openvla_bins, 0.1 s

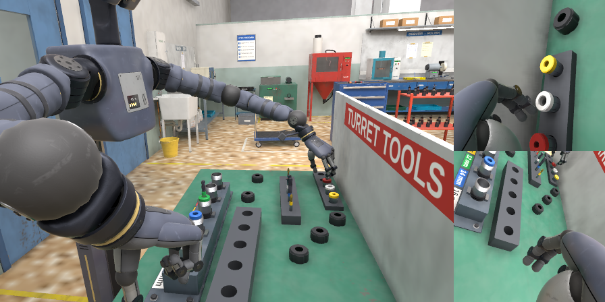R -82 169 363, 4 96 29, 51 -27 82, 53, tips 15 13 125, 23 81 125, 6 81 126, -10 41 66, -21 40 59. L 359 81 1114, 26 88 40, -50 -23 83, 51, tips 15 -14 124, 24 -80 125, 6 -79 125, -10 -40 66, -21 -39 60. Base. Camera 494, -4 -96 -29

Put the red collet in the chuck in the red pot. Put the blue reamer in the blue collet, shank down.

128 128 128 128 128 128 142 128 128 128 128 128 128 128 128 128 128 128 128 128 128 128 132 129 131 128 124 128 134 128 128 128 128 128 128 128 128 128 128 128 128 128 128 128 128 128 128
